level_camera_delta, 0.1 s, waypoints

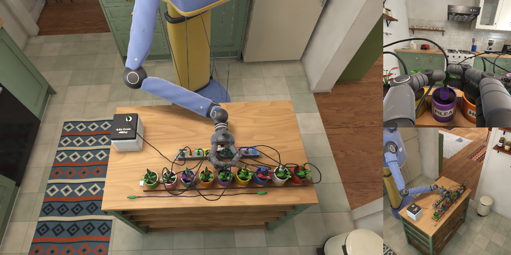R 101 1044 400, 3 0 -100, -100 0 -3, 3, tips 0 -15 159, 15 9 160, -15 12 160. Base. Camera 2071, -4 87 50, 100 4 0

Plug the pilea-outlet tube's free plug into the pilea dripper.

R502507499497500505497t500522484i500482488m500480488 B500500500
